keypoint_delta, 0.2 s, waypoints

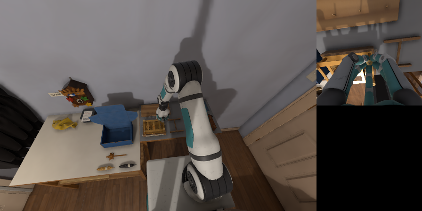R 37 865 542, 0 100 0, 58 0 -82, 13, tips 0 -14 146, 14 -4 147, 9 12 146, -9 12 147, -13 -5 147. Base. Camera 1829, 0 78 62, 100 0 0

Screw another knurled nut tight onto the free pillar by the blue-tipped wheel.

R500499499494500503506501501t500500500i501500500m500501500r500501500l499500500 B500500500
